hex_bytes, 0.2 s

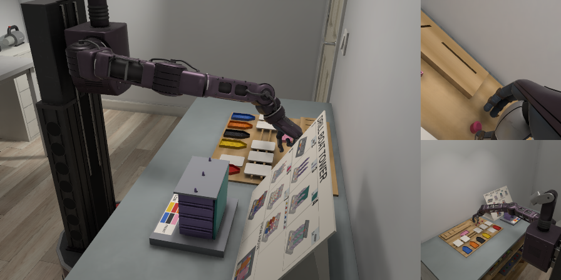R 247 551 977, 0 100 0, 97 0 -23, 28, tips 13 19 104, 20 60 105, 5 59 105, -8 34 55, -18 33 50. Base. Camera 1419, 1 47 88, 100 -1 0

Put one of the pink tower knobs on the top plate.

8067FB883800800800A7D800800800800800800800800800800800800800800800800800800
